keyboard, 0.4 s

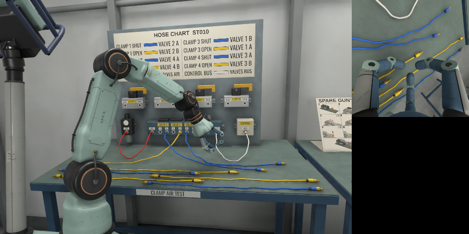R 158 356 1038, 50 87 2, 41 -21 -89, 24, tips 0 -20 132, 17 10 133, -18 10 133. Base. Camera 463, -1 19 98, 100 4 0

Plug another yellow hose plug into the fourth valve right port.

> d32 f52 s29 k1 e6
